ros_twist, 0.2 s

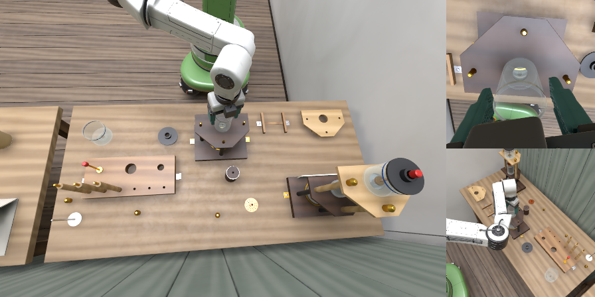R 831 69 953, 0 0 -100, 39 -92 0, 70. Base. Camera 1138 49 1541, -31 4 -95, -7 100 7

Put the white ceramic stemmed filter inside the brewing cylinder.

twist: {linear: {x: 0.001, y: 0.000, z: 0.078}, angular: {x: 0.00, y: 0.00, z: 0.00}}
gripper: {position: 0.070}
cmd_vel: {linear: {x: 0.000, y: 0.000}, angular: {z: 0.00}}
